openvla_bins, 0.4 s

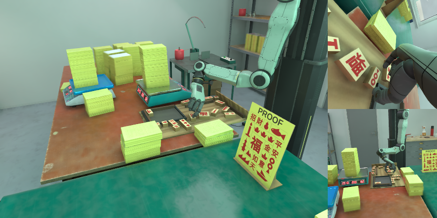R 162 19 1314, -37 86 36, 13 43 -89, 42, tips 20 14 143, 19 98 144, 8 52 90, -13 48 79. Base. Camera 1439, -4 -90 -44

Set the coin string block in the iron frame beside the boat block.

129 146 138 129 128 127 93 128 128 128 128 128 128 128 128 128 128 128 128 128 128 128
